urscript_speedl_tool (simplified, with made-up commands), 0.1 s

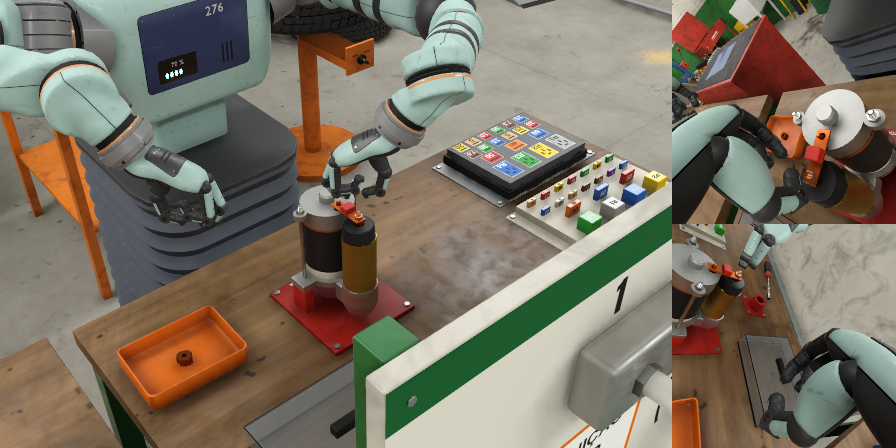R -187 543 727, 0 100 0, 98 0 -20, 6, tips 14 26 91, 15 52 91, 5 37 62. L 7 580 827, 0 100 0, 100 0 1, 6, tips 15 -26 90, 15 -53 91, 5 -36 62. Base. Camera 795, -2 60 80, 100 3 0

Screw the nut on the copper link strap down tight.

right: speedl(in_tool([0.000, 0.000, 0.000, 0.00, 0.00, 0.00]), a=5)
right: rq_move(236)
right: set_thumb([0.000, 0.000, 0.000])
right: set_index([0.000, 0.000, 0.000])
right: set_middle([0.000, 0.000, 0.000])
left: speedl(in_tool([-0.008, 0.005, 0.018, 0.00, 0.01, -1.20]), a=5)
left: rq_move(237)
left: set_thumb([0.000, 0.000, 0.000])
left: set_index([0.000, 0.000, 0.000])
left: set_middle([0.000, 0.000, 0.000])
set_base([0.000, 0.000, 0.00])
